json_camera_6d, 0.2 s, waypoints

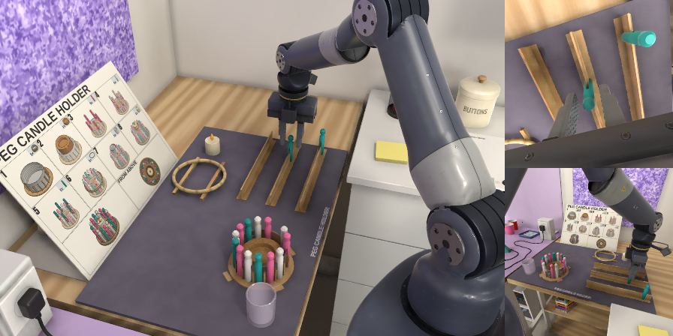R 96 -68 1240, 1 80 61, 96 17 -24, 30. Base. Camera 1567, -1 -80 -60
{"arm": {"position": [0.096, -0.068, 1.240], "rotation": [0.295, -0.580, 0.759, 0.955, 0.174, -0.238], "gripper": 0.030}, "base": [0.000, 0.000, 0.000]}

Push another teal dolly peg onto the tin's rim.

{"arm": {"position": [0.096, -0.068, 1.240], "rotation": [0.295, -0.580, 0.759, 0.955, 0.174, -0.238], "gripper": 0.010}, "base": [0.000, 0.000, 0.000]}
